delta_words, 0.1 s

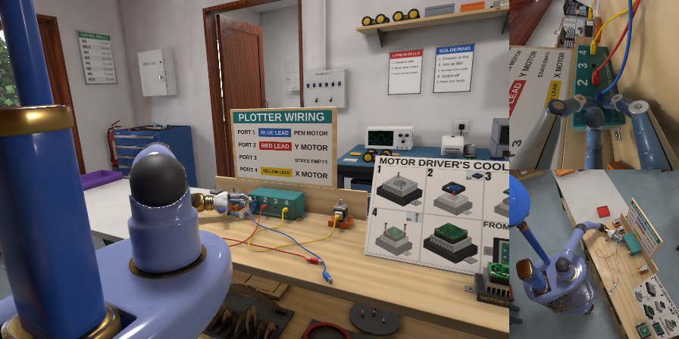R -36 433 1196, 99 11 7, -13 88 45, 13, tips 0 -5 141, 10 15 144, 18 -10 95. Base. Camera 485, -1 24 97, 100 6 0

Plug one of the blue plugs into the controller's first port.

R right 1 away 1 ccw 1 close 13t500511493i488483490m500500500 B500500500
